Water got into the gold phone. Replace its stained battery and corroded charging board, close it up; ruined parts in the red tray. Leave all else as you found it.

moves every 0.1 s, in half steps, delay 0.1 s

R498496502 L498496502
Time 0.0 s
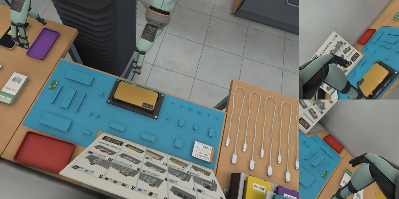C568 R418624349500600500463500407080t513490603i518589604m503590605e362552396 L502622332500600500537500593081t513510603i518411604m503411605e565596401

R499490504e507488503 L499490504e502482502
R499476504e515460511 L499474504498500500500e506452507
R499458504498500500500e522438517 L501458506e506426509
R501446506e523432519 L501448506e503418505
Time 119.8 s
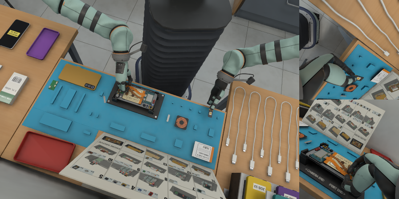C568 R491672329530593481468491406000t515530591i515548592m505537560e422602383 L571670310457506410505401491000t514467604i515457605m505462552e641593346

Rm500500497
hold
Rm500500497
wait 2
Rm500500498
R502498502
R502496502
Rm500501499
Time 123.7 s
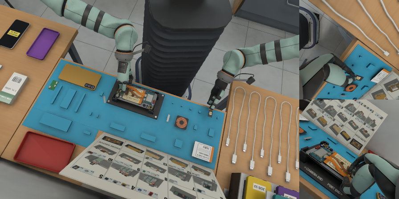C568 R491670329515598486469491405008t515524590i515555592m505537562e425605378 L571670310457506410505401491000t514465604i515456605m505462552e640593347

R502496502507500521500
R502496502506502519500
R502496500505502515500
R502496500504500509500
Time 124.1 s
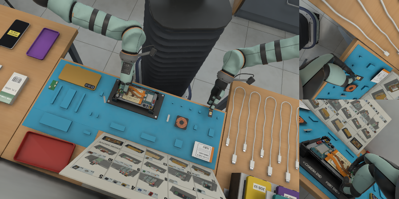C568 R491670329500600491470491405008t515524590i515555592m505537562e429610376 L571670310457506410505401491000t514465604i515456605m505462552e640593347

R500498502
hold
hold
R500500502t500502500i500497500
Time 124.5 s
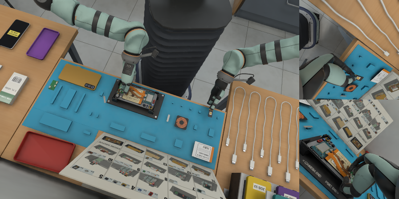C568 R491670328497600492470491405008t515524590i515555592m505537562e429610376 L571670310457506410505401491000t514465604i515456605m505462552e640593347

R501504504t500503499i500496498
R501504504t500502500i500498500
R500502502t500502499i501497499
Rt500506497i501494497m500500498e503500493
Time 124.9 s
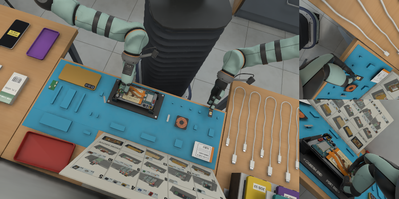C568 R490671329497600492470491405005t515527590i515552591m505537562e429610376 L572670310457506410505401491000t514465604i515456605m505462552e640593347

R502500502t500499500i500499500m500500501
Rt499498501i499503501m500500501
Rt500497502i499504502
hold
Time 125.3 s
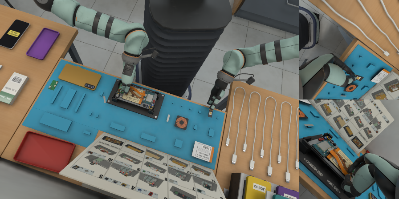C568 R491672329498600492470491405003t515528589i515551591m505537562e429610375 L571670310457506410505401491000t514465604i515456605m505462552e641593346

Rt500497502
Rt500501502i500497500
Rt500504501i501495500
hold
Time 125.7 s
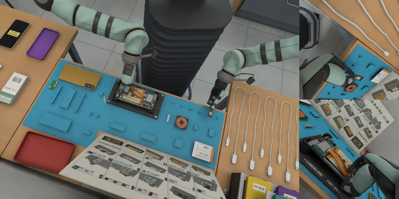C568 R491671329498600492470491405002t515529590i515551592m505537562e429610375 L572670310457506410505401491000t514465604i515456605m505462552e641593346

Ri501495500
Rt500502501i500499500
Rt500502501
Rt500503500i500500499
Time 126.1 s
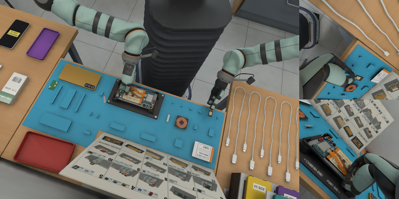C568 R491671329498600492470491405000t515533590i515548593m505537562e429610375 L572670310457506410505401491000t514465604i515456605m505462552e641593346

hold
Rt500503500
hold
Rt500499500i500498499
Rt500499500i500497499m500500498
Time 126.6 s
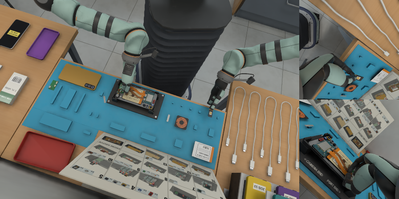C568 R491671329498600492470491405000t514534590i515549592m505537562e429610375 L572670310457506410505401491000t514465604i515456605m505462552e641593346

Rm500500497
hold
Rm500500498
hold
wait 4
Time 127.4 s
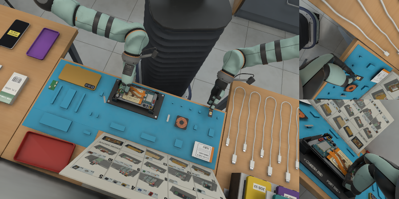C568 R491671329498600492470491405000t514534589i515548592m506537559e429610375 L572670310457506410505401491000t514465604i515456605m505462552e641593346

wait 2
R500498502
R500496502
R500492502
R500490502
R500492502t500501500i500499499
